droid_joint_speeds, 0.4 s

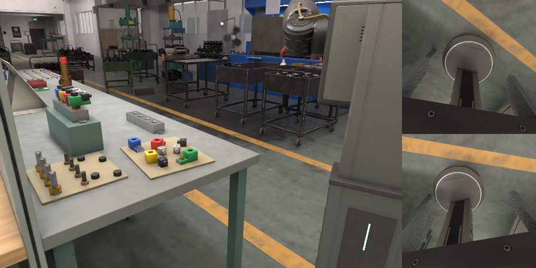R joints 127 33 -85 142 -79 38 -156, 335 -194 1163, 0 0 -100, 0 -100 0, 110. L joints 126 14 -104 128 -64 25 -154, 377 86 1105, 0 0 -100, 0 -100 0, 110. Torso joints 762. Base. Camera -898 82 1253, 83 45 -33, 48 -88 0

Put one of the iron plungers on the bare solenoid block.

[0.00, 0.00, 0.00, 0.00, 0.00, 0.00, 0.00, 0.00, 0.00, 0.00, 0.00, 0.00, 0.00, 0.00, 0.00, 0.00, 0.000, 0.241, 0.030, 0.643]
